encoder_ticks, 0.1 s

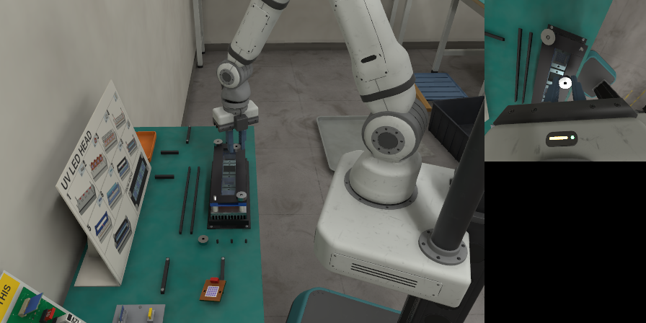R joints 9 23 131 -1 26 -143, 445 -60 924, 0 -1 -100, -71 -71 0, 23. Torso joints 541. Base. Camera 86 811 1600, 29 -74 -61, -93 -36 -1
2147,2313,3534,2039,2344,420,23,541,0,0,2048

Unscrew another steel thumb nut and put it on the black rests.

2029,2297,3564,2039,2331,755,0,541,0,0,2048
